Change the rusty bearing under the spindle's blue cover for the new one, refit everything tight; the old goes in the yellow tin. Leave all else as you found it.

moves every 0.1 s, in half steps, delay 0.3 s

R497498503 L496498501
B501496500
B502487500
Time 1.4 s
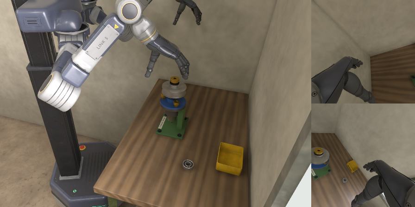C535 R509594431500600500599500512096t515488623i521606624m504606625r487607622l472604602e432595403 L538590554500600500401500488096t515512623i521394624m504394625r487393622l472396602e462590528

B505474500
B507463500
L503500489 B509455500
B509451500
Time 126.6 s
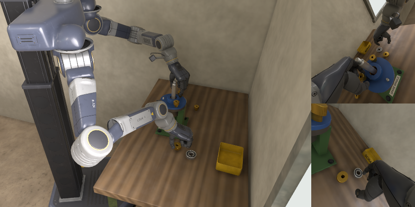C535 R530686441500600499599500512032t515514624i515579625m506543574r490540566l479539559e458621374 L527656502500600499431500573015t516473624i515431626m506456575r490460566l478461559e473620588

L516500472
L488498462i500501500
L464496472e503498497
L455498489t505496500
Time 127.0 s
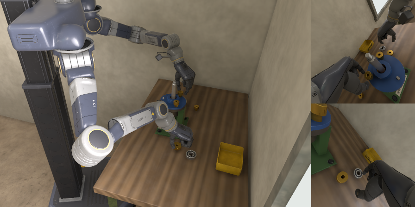C535 R530686441500600499599500512032t515514624i515579625m506543574r490540566l479539559e458621375 L535657504499600500431500572014t515474624i515433625m507456575r490460566l478461560e474619587

L466498519t505494500
L489500539t502498500
L517500541t500499500
L538500528t499501500
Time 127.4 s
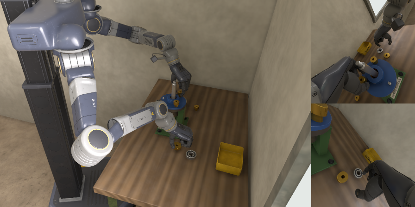C535 R530686441500600499599500512032t515514624i515579625m506543574r490540566l479539559e458621375 L528656500500600500431500573015t515475624i515433625m507456575r490460566l478461560e475619586

L544502507i499508499
L523500480i500508498
L497496463i500502499e522490478
L473496467e512494490
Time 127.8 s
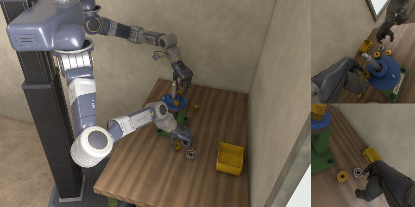C535 R530686440500600499599500512032t515514624i515579625m506543574r490540566l479539559e457621374 L533656505499600500431500573015t515473624i515430626m506456575r490460566l478461560e472619589

L455498485t503497500i499498501
L459498511t506494500i500499501
L482500535t502497500
L508500539
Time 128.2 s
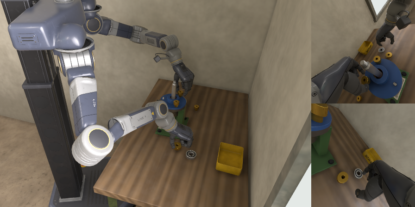C535 R530686441500600499599500512032t515514624i515579625m506543574r490540566l479539559e458621375 L531656500499600500431500572018t512478625i515434625m507456575r490460566l478461560e476618586

L533500532
L545502517i499507499
L531502486i499509498
L506498465e528488475
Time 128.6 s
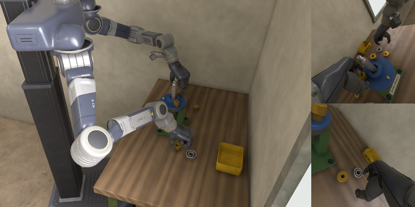C535 R530686440500600500599500512032t515514624i515579625m506543574r490540566l479539559e457621374 L529656504500600499432500573018t516473625i516425627m506456575r490460566l478461560e472620589

R496498499 L476496464i499500500
L459496477i500499500
L456498501t505495499
L469500520i500499500
